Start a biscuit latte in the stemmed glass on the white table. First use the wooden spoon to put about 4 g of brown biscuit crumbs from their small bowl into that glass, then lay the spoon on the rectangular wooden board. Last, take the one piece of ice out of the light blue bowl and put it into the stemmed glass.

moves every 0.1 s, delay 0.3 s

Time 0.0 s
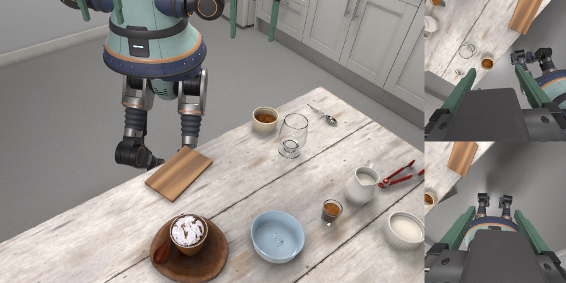C546 R432597451500600500402500519080e377552492 L526602435501600500402501518080e550559500

hold
L501500500
L505502498499499501500
L511504495497498502500
L517507493496496502500
L524511491495495503500
L530516488493494504500
L534521486492494505500
L535527484492494505500e521529507
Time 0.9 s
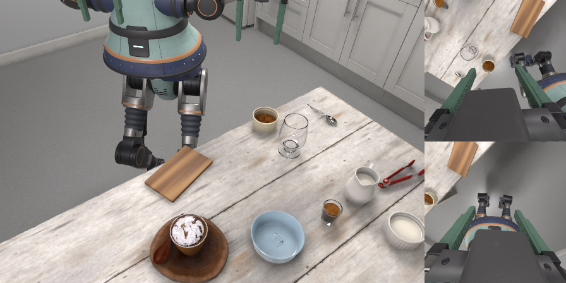C546 R432597451500600500402500519080e377552492 L531603434499600496401499515080e553562502

L535534482492494505500
L533541479492495504500
L527547476492496504500e519545497
L518552473493498504500e516549492
L507555470493501503500e511549487
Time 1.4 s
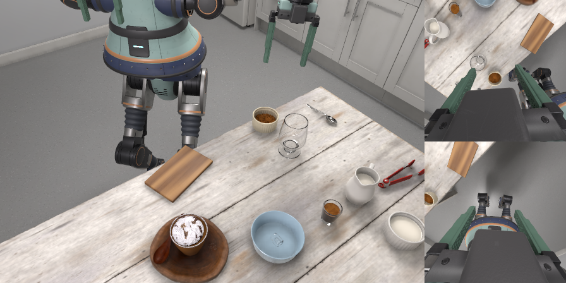C546 R432597451500600500402500519080e377552492 L549616426491598481400491505080e565577505

L495556466492503502500e506549482
L483556462492504501500e500548477
Re501500500 L471554460493503499500e495544473
L460553459492501498500e490540470
L448544457490502497500e485535467
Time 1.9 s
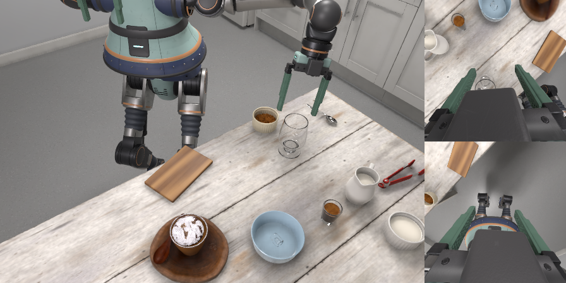C546 R432597451500600500402500519080e377552492 L556645411484593468401485505080e572603499

L440536461490503497500e481531466
L432523463488506497500e479524467
L430513468487507498500e478518469
L431505474487508499500e478513472
L432500479487509500500e478510474
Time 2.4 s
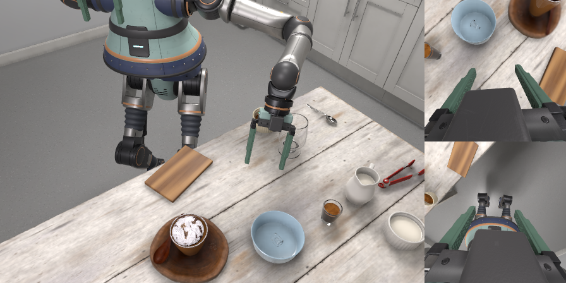C546 R433597451500600500402500519080e377552492 L533671388485588455401490513080e566625482

L440496485488509500500e480506478
L448494490490508500500e483504482
L459494494492507500500e486502486
L472496497495505500500e490502491
L485497498e495499495
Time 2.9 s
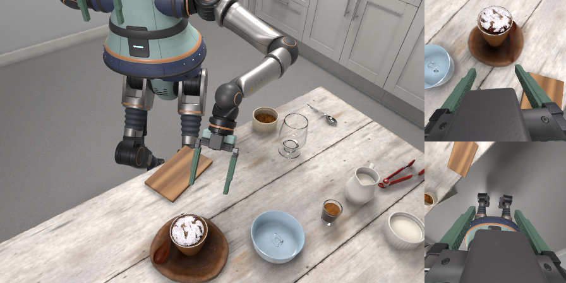C546 R432597451500600500402500519080e377552492 L497674374479576439405497530080e554631467

L495499500499501501500e499500499
hold
L501501500
hold
L500501499500500500460
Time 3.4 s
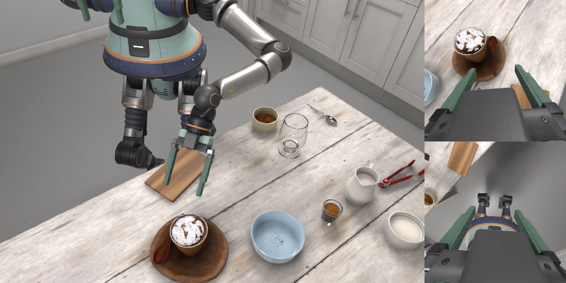C546 R432597451500600500402500519080e377552492 L484672372474571434407500537080e549632462

L499505497500500500460
L498511493500499500460
L497519487
L496524484
L496525485500500500460
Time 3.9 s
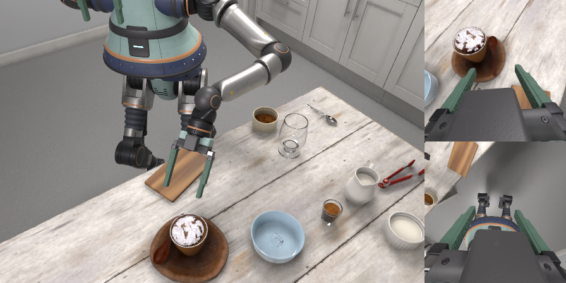C546 R432597451500600500402500519080e377552492 L484673371474571434407500537080e549633462

L497522488500499500463
L498520491
L498518494
L498515496
L499511497
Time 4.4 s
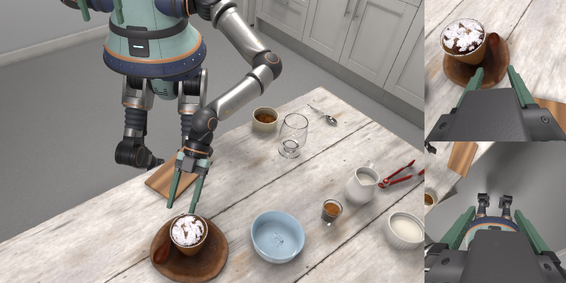C546 R432597451500600500402500519080e377552492 L482685364474571434407500536044e542638459

L500506499
hold
hold
hold
L500501500
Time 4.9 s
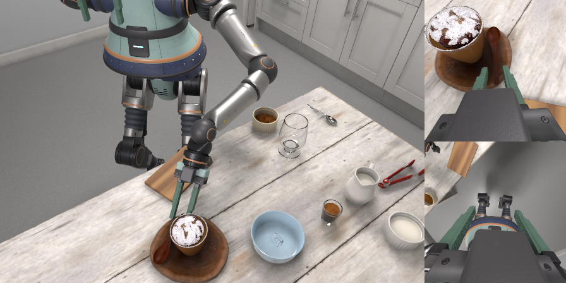C546 R432597451500600500402500519080e377552492 L481691362474571434407500536030e539641458

L500503500
L500505500
L500506500
L500506500
L500505500
L500500500
hold
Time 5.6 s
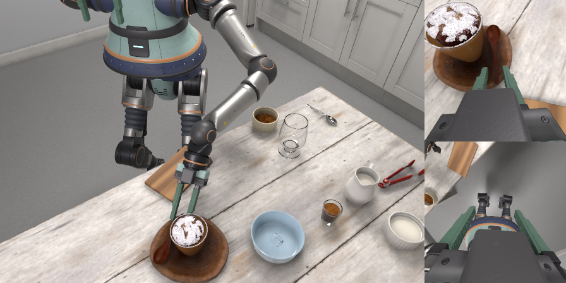C546 R432597451500600500402500519080e377552492 L481693362474571434407500536030e539641458

hold
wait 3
L500500500500500500480
hold
hold
hold
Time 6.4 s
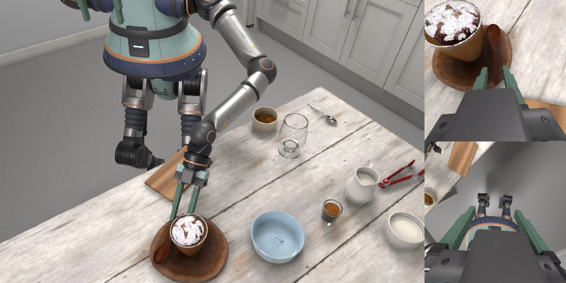C546 R432597451500600500402500519080e377552492 L481693362474571434407500536030e539642458

hold
L500500500500500500497
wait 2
L500493502
L499483505
L499470509
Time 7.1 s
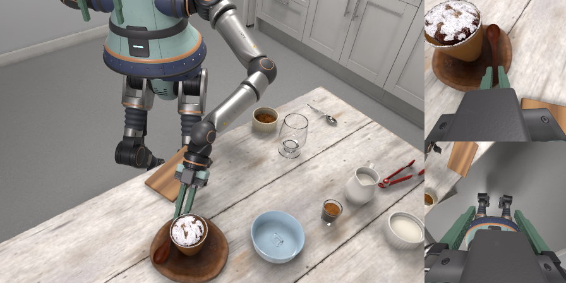C546 R432597451500600500402500519080e377552492 L481693362474571434407500536011e539642458

L498462513
L500458515
L503456517501502500500
L510458522502504499500
L518460526503505498500
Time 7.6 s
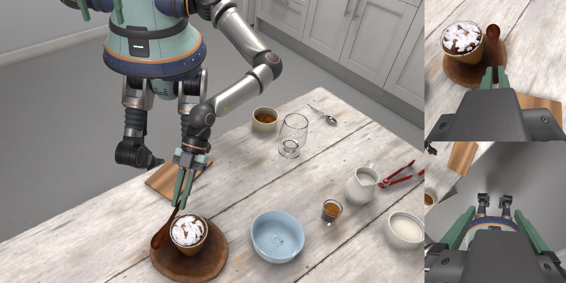C546 R432597451500600500402500519080e377552492 L481680367474571434407500536011e543638459

L528464530504507498500
L536467534505509497500
L540472536506510497500
L541476537507511496500
L543479539507512496500
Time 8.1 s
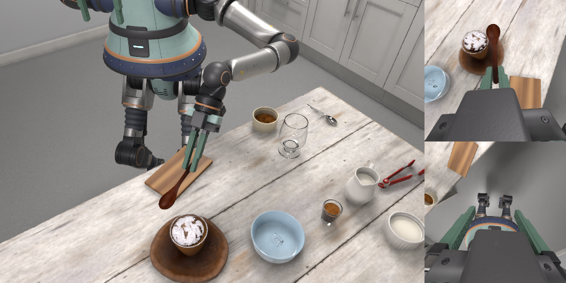C546 R432597451500600500402500519080e377552492 L490658381471574440410500544011e554627466

L545483540506512496500
L546488541506512495500
L546491540507512495500
L547492541507513494500
L548492541506513494500
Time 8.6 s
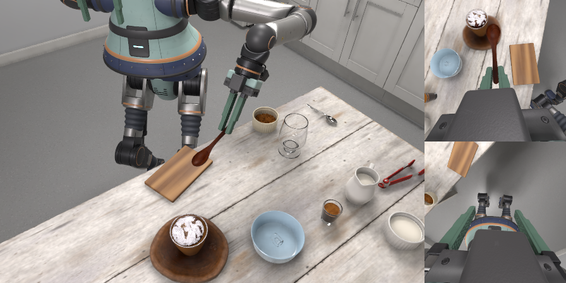C546 R432597451500600500402500519080e377552492 L513646402466583455421501561011e568615485

L548492542506513493500e505487534
L547492542506513493500
L547491542506513493500
L546492542506513492500
L546494543505514491500
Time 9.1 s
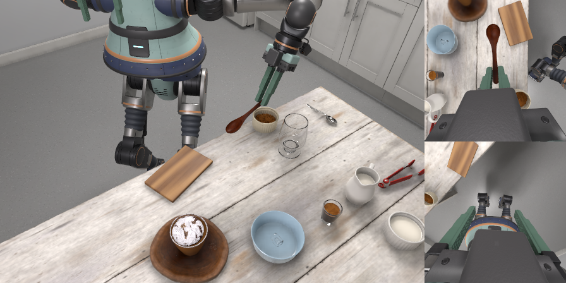C546 R432597451500600500402500519080e377552492 L537642425467591473438501578011e573605506

L545499544504514492500
L544508543504514492500
L542516542504513491500e495497528
L538523539503512491500
L530526534502511491500
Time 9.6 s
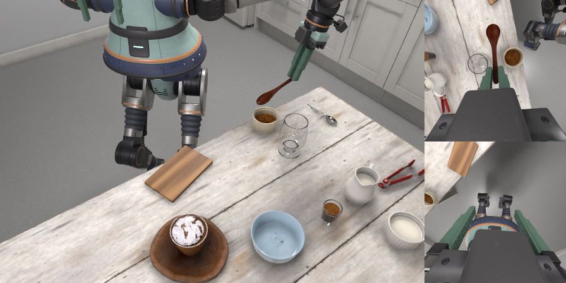C546 R432597451500600500402500519080e377552492 L562639449476596489459500591011e572600522

L518525524503509488500
L504522514504506485500
L492520505504502484500
L487517500503500484500
L487513498502500488500
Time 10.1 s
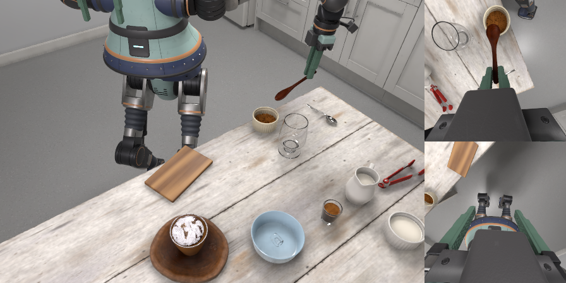C546 R432597451500600500402500519080e377552492 L577651466493600498478500598011e569598537

L491508498501500493500
L496503499501500497500
hold
hold
hold
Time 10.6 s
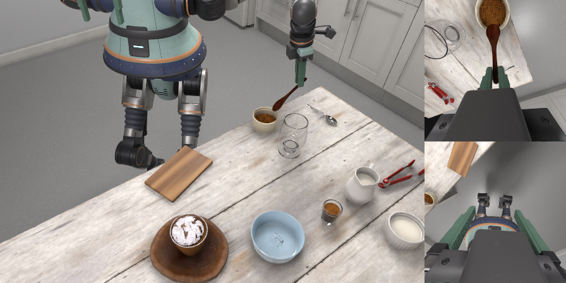C546 R432597451500600500402500519080e377552492 L572658466515599503479500598011e569595536

L497502499500500498500
L495505497501500495500
L491508495502500491500
L489510495503500489500
L489511495502500490500
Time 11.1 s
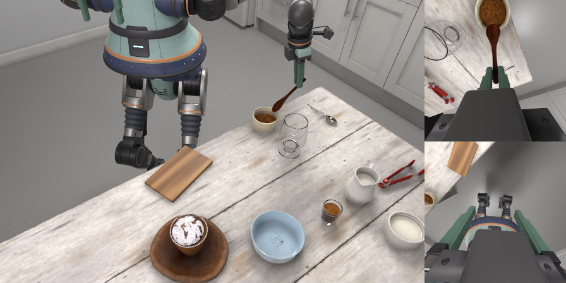C546 R432597451500600500402500519080e377552492 L571659466517598503479500598011e569595535

L490512495501500491500
L492513497501500495500
L494514498
L497512500500500502500
L500510500499500505500
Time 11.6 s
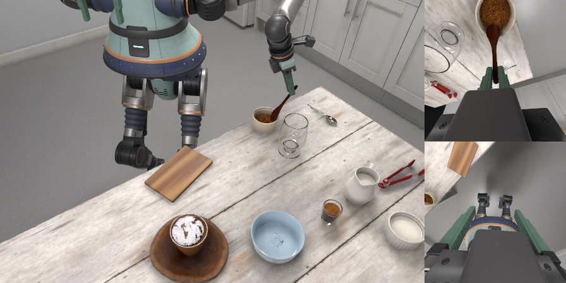C546 R432597451500600500402500519080e377552492 L565665463534594507479500598011e571596525

L503509501498500509500
L504508501497500513500
L505509501496500516500
L505511500496500518500e497503517
L503512500496500518500e498506513
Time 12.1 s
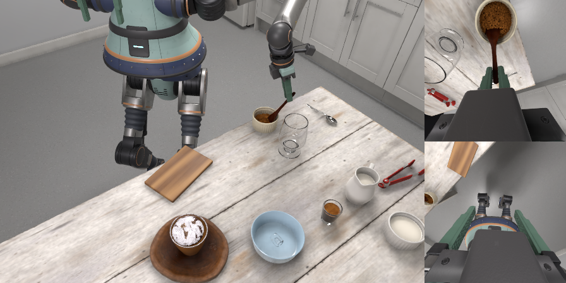C546 R432597451500600500402500519080e377552492 L565671463525597506479500598011e571596524

L501513500496500518500e499507509
L499513499496500517500e500508506
L498512499497500516500
L500509500497500515500
L503505501497500515500
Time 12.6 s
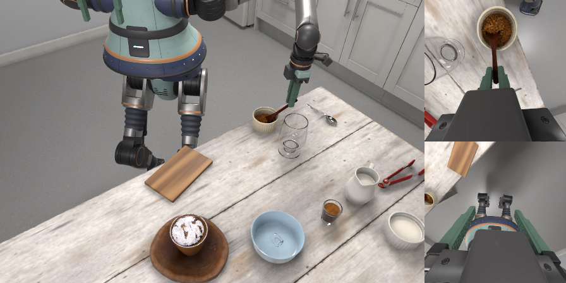C546 R432597451500600500402500519080e377552492 L567677463492600498479500598011e570597532

L506504501497500516500
L508504501497500516500
L509504502497500516500
L510504502497500515500
L509505502496500516500
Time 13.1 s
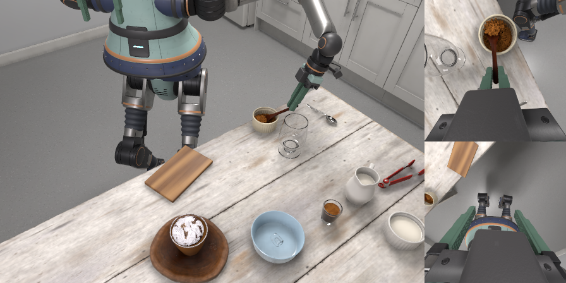C546 R432597451500600500402500519080e377552492 L568681464463593492479500598011e571602533

L506505501496500516500
L504504500497500514500
L503502500498500512500
L504495498498499508500
L505486495499498504500
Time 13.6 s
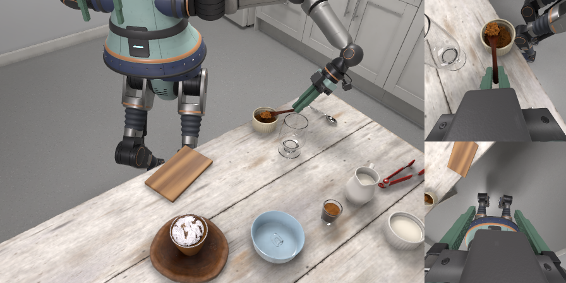C546 R432597451500600500402500519080e377552492 L572684465438577486479500598011e573609528

L507476493500496501500
L508469491500495500500
L509466489500494500500
L511467487500493500500
L514471481500490500500
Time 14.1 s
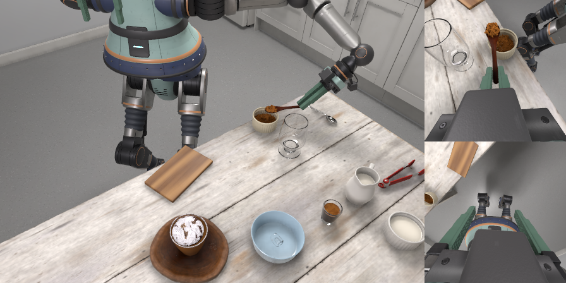C546 R432597451500600500402500519080e377552492 L575676462431570481474500597011e573611524

L518478476501488500500
L518489474501487500500
L517498475500488499500
L513501481500491499500
L508501487500494500500
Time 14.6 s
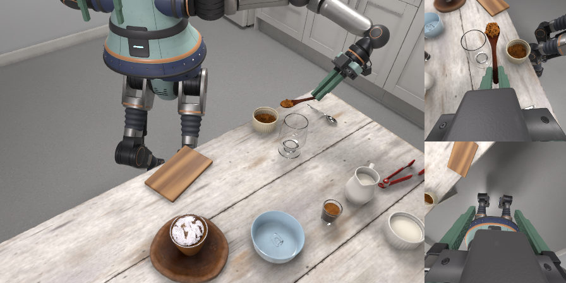C546 R432597451500600500402500519080e377552492 L583661453435570470458500591011e573609523

L504501494500496500500
hold
hold
hold
hold
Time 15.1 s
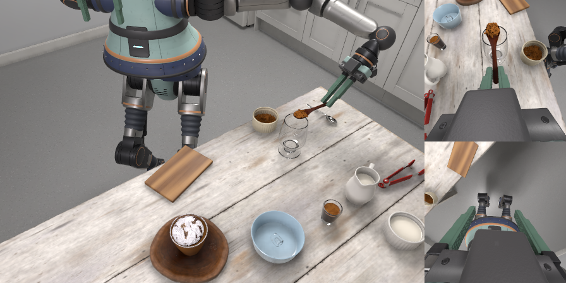C546 R432597451500600500402500519080e377552492 L588662445440571462447500585011e574610517

L500500500
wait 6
L500499500499500497500
L500497499498500494500
L500495499496501489500
L500493499494501484500
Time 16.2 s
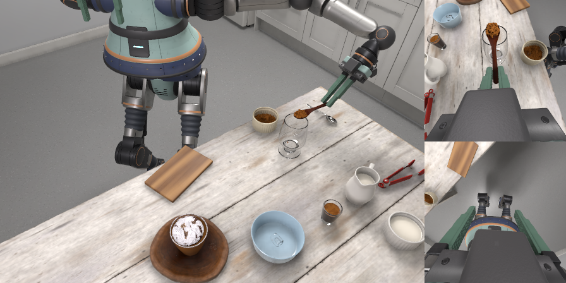C546 R432597451500600500402500519080e377552492 L588662445440571462447500585011e574609518

L499491499493502480500
L499489498491503478500
L498489497490505477500
L497489498489506477500
L497490497489508478500
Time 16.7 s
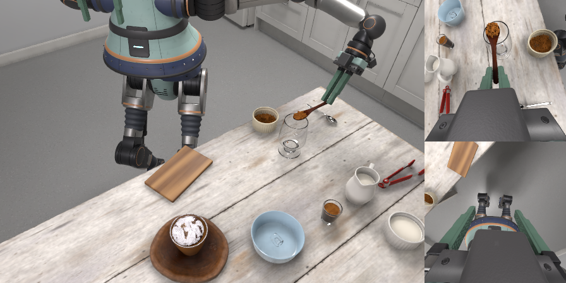C546 R432597451500600500402500519080e377552492 L588659445458580457451519585011e572607528

L497490497489509478500
L496491497489510478500
L495491497489511479500
L495492497489512480500
L495493497489512480500
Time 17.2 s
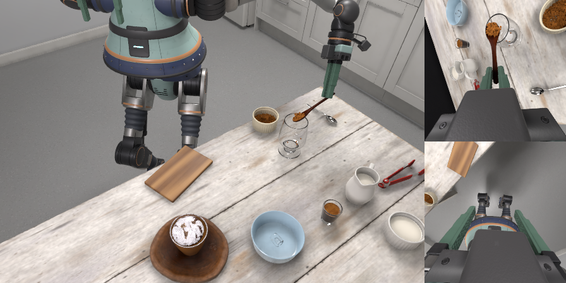C546 R432597451500600500402500519080e377552492 L587653443487582445477552582011e568604542

L494494497489513481500
L494494497490514482500
L494495497491514483500
L495495497493512485500
L496497498495509490500
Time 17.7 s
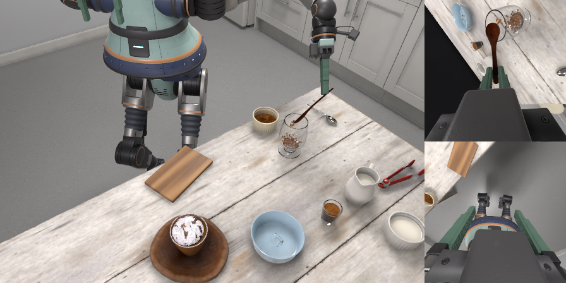C546 R432597451500600500402500519080e377552492 L584649441503571430518569571011e563606552

L497497499497506494500
L499495501500501499500
L501492502503496503500
L502487502506491508500
L503484504509488511500
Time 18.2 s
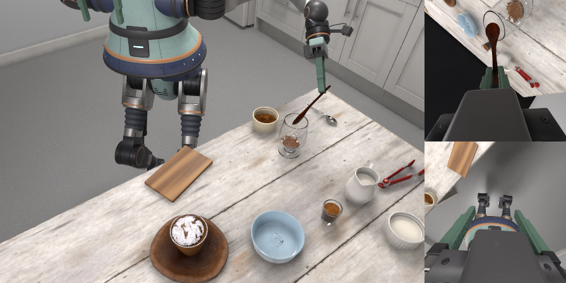C546 R432597451500600500402500519080e377552492 L581647440504562421547568556011e561611556

L503487509512487512500
L501494514514488511500
L500502520516489512500
L499507525519490512500
L498509527521490512500
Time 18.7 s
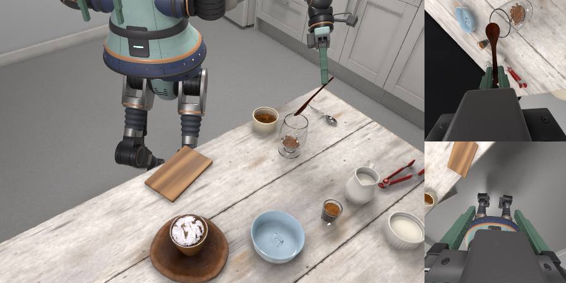C546 R432597451500600500402500519080e377552492 L582640443507572431527565571011e562603553

L497510527521490511500
L497510527522490511500
L497510526522490510500
L497510523520491507500
L496510520518493504500
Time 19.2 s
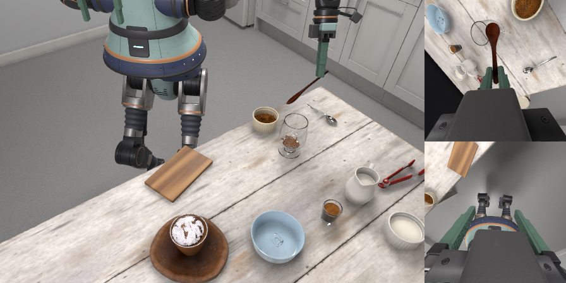C546 R432597451500600500402500519080e377552492 L581643456500592461499539592011e563593548

L492512515515494499500
L488516508511496493500
L485519503508498488500
L484520499505499485500
L487516497502500488500
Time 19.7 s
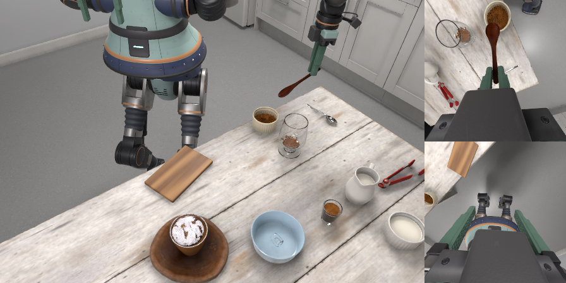C546 R433597451500600500402500519080e377552492 L579649467493600494481505598011e565586539

L491511498501500493500
L495505499501500497500
hold
L500500500
hold
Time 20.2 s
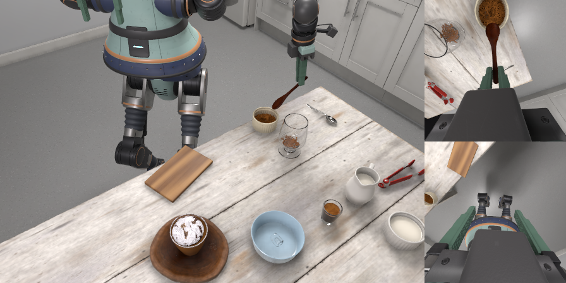C546 R432597451500600500402500519080e377552492 L572658467514599503479500598011e565582534

L500500500
L497503501500500497500
L494506502500500495500
L490511504502500492500
L488514505502500490500
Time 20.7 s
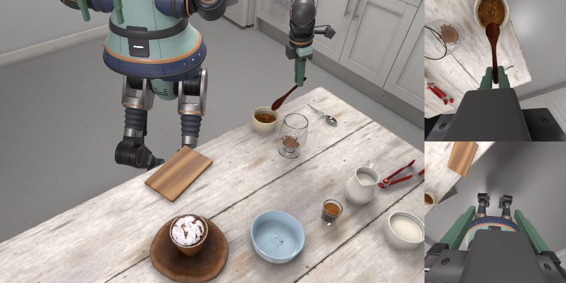C546 R432597451500600500402500519080e377552492 L571658467515599504479500598011e565582534

L488515504502500491500
L489514503501500494500
L492514501
L495514500
L498512500500500503500
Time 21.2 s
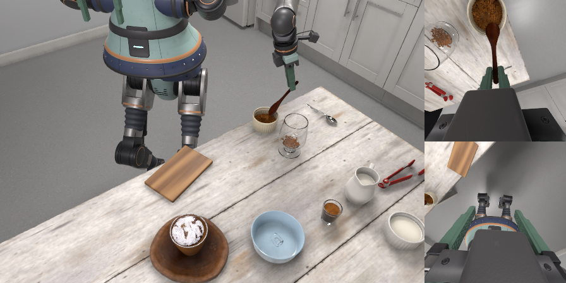C546 R432597451500600500402500519080e377552492 L566664469529596506479500598011e565581529

L500509500499500507500
L502508500498500510500
L504509501497500513500
L505510501497500516500
L504511501496500518500
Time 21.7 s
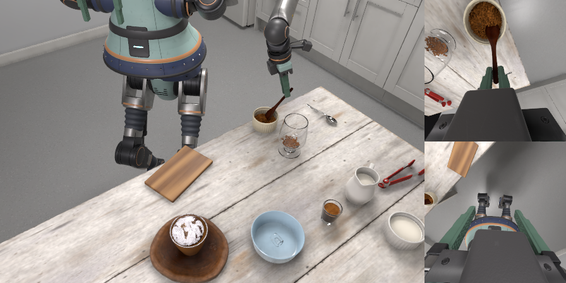C546 R432597451500600500402500519080e377552492 L564670469527596506479500598011e567582527

L502513500496500518500
L499513499496500517500
L498511499496500516500
L500508500497500514500
L504506501497500514500
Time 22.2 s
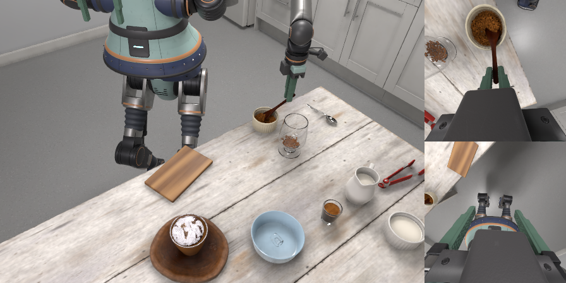C546 R432597451500600500402500519080e377552492 L566676469497600499479500598010e566585533

L506505501497500516500
L508504501497500517500
L509504501497500516500
L509504502497500515500
L509505502497500515500
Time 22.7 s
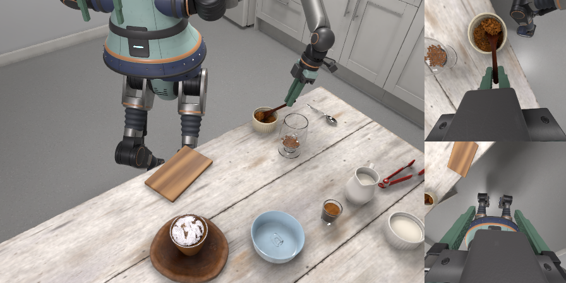C546 R432597451500600500402500519080e377552492 L567681469468595493479500598010e568593535

L507505501497501515500
L505505501497501515500
L504503500497500513500
L503500499498499510500
L504491496499498506500
